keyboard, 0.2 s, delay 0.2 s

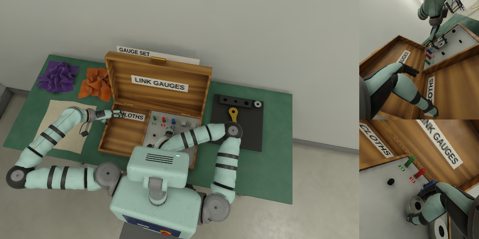R -56 1049 305, 2 100 -3, 19 3 98, 41, tips 12 12 105, 18 66 105, 3 65 105. L -327 980 379, 24 97 9, -90 26 -36, 81, tips 13 10 103, 18 -89 104, 3 -90 105. Base. Camera 1107, 0 93 36, 100 0 0

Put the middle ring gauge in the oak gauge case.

R> thumb -1 -16 2 index 1 10 1 middle -1 6 1
